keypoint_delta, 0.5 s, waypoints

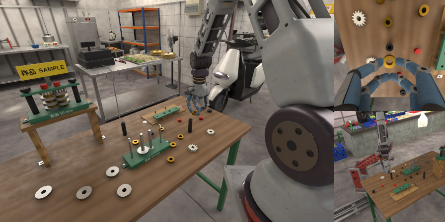R 146 403 724, 2 100 1, -64 0 77, 24, tips 19 -19 146, 18 21 146, -18 6 142, -18 -6 141. Base. Camera 516, -1 49 87, 100 2 0

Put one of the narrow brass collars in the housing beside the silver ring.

R410466434489501510508501487t500511497i500485495m500499500r500501500
